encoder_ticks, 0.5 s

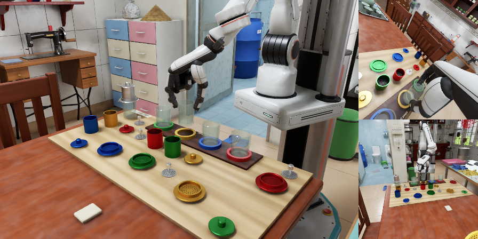R joints -22 -3 133 -64 54 88, 500 58 884, 0 1 -100, 70 -71 -1, 30, tips 21 32 176, 22 103 178, 9 64 90, -15 60 80, -31 59 72. Torso joints 434. Camera 903 832 1189, -41 -83 -38, -90 44 -1
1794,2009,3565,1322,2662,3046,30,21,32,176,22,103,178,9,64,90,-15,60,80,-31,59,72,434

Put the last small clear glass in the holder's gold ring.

1793,2036,3578,1292,2635,3106,15,23,45,174,23,90,175,9,63,90,-15,61,79,-30,59,73,434
